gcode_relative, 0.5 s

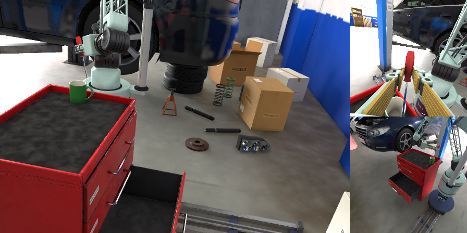R 363 -14 806, -68 -65 -34, -70 72 1, 25. Camera 1754 537 1189, -91 -5 -42, -11 99 13

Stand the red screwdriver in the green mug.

G91 G1 X-5.6 Y-34.2 Z-1.8 A-2.2 B1.9 C-0.6 S14.0
